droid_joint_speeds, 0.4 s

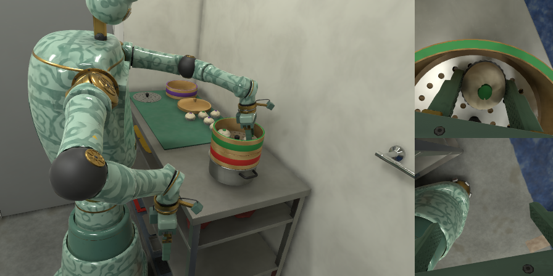R joints 46 91 -83 134 79 -72 71, 239 -380 892, -1 0 -100, 1 -100 0, 110. L joints 88 0 -87 57 103 -91 59, 590 -34 1030, 23 -11 -97, -43 -90 0, 50. Torso joints 391. Base. Camera 178 -1012 1579, 21 86 -47, 98 -18 10

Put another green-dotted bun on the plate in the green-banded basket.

[0.00, 0.00, 0.00, 0.00, 0.00, 0.00, 0.00, 0.00, 0.00, -0.01, 0.00, -0.01, -0.01, 0.01, -0.01, 0.37, 0.000, 0.000, 0.000, 0.000]
